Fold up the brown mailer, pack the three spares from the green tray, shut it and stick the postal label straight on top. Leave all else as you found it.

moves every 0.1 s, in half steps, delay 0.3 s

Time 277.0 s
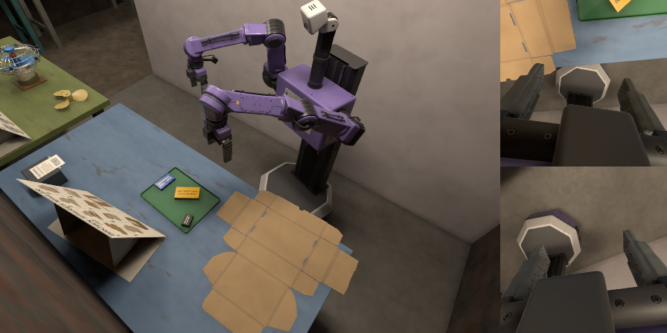C550 R445708536500600500441500581094e527638537 L477687420500600500441500581094e550666444

hold
R500496500 L500496500e500498500
R500488500e500490500 L500488500e500490500
R500476500e500478500 L500478500e500478500
R500464500e500464500 L500464500e500464500
R500454500e500454500 L500452500e497458501
R502444501e501448503 L500442500e491462500
R502438501e503446503 L500438500e488466501
R500438500e501446503 L500438500e491460500
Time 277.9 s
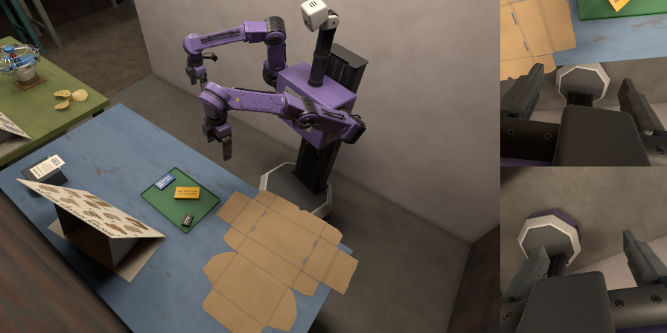C550 R445703536500600500441500581094e527632537 L477682420500600500441500581094e550660444

R500444500e500448500 L500444500e497450501
R500444500e500448500 L500444500e500448500
R500446500e500448500 L500446500e500446500
R500446500e500446500 L500446500e500446500
R500446500e499446502 L500444500e500446500
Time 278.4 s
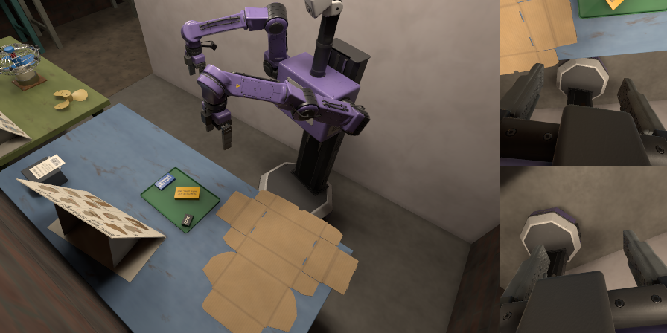C550 R445690536500600500441500581094e528619537 L477669420500600500442500581094e548650444

R500446500e499446502 L498444499e500446500
R500446500e500446500 L498446499e502444501
R500446500e500448500 L498446499e502446501
R500446500e500448500 L501444498e500446500
R500446500e500448500 L500444500e502446501
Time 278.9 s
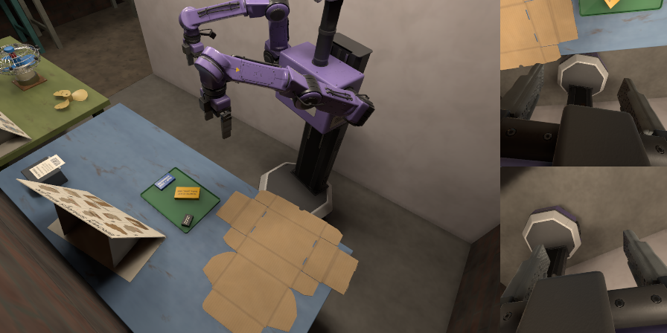C550 R445677536500600500441500581094e528607537 L477656420500600500441500581094e548638444

R502446501e502448501 L500446500e502444501
R502446501e502446501 L500444500e502446501
R500446500e500446500 L500446500e502444501
R501454498e498448499 L500454500e509434500
R501466498e499456497 L498466499e513434499
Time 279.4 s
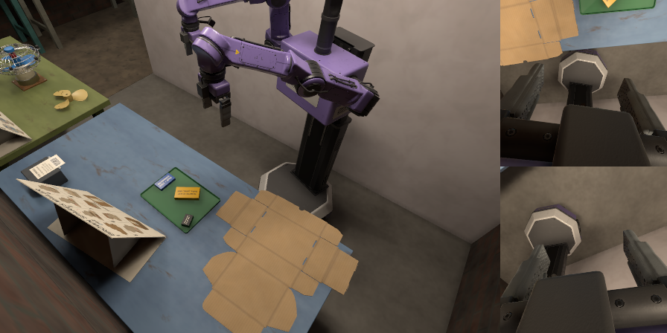C550 R445665536500600500441500581094e528594537 L477644420500600500441500581094e548625444

R500480500e499472497 L500480500e512454499
R500490500 L500490500e504480500
hold
hold
hold
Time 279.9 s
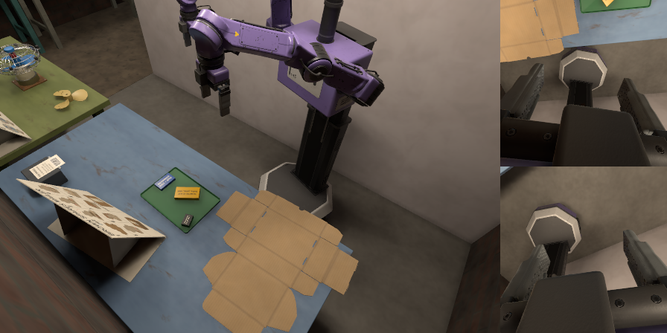C550 R445657536500600500441500581094e527586537 L477636420500600500442500581094e550614444

hold
hold
Re498490523
Re495484540
hold
hold
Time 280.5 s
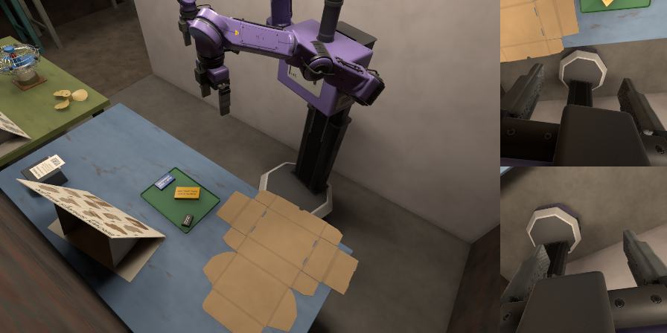C550 R445656536500600500441500581094e527586538 L477635420500600500442500581094e550614444

hold
hold
hold
B500500503
B500500510
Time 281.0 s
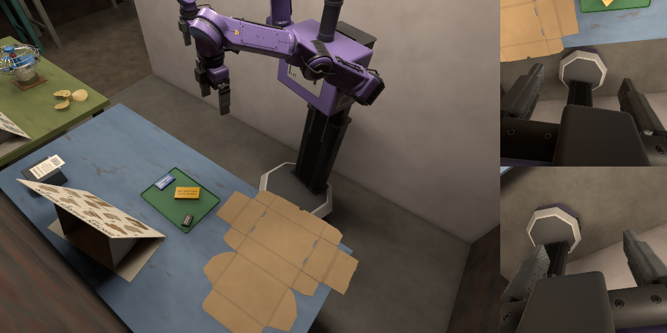C550 R445656536500600500441500581094e527584542 L477635420500600500441500581094e550613444

B500500518
B500500526
R502498496 B500500533
R502498496 L503500497 B500500541
B500500548
